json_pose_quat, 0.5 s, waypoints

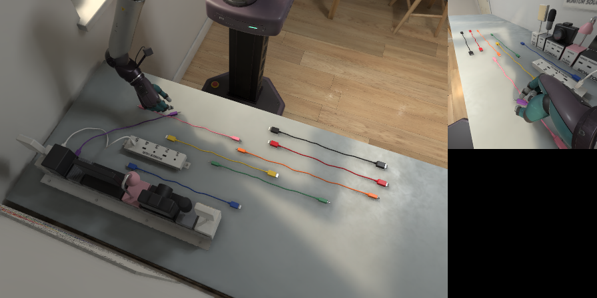R 454 -122 833, -34 43 -84, 79 61 0, 8, tips 15 31 124, 16 63 125, 6 43 74, -10 40 66, -21 39 60. Base. Camera 969 316 1797, -39 -17 -90, -37 93 -1
{"arm": {"position": [0.454, -0.122, 0.833], "rotation": [0.257, -0.422, -0.860, -0.124], "gripper": 0.008, "thumb": [0.015, 0.031, 0.124], "index": [0.016, 0.063, 0.125], "middle": [0.006, 0.043, 0.074], "ring": [-0.010, 0.040, 0.066], "little": [-0.021, 0.039, 0.060]}, "base": [0.000, 0.000, 0.000]}

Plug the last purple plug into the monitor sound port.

{"arm": {"position": [0.468, -0.113, 0.806], "rotation": [0.253, -0.419, -0.863, -0.122], "gripper": 0.013, "thumb": [0.015, 0.027, 0.124], "index": [0.015, 0.067, 0.125], "middle": [0.006, 0.044, 0.074]}}
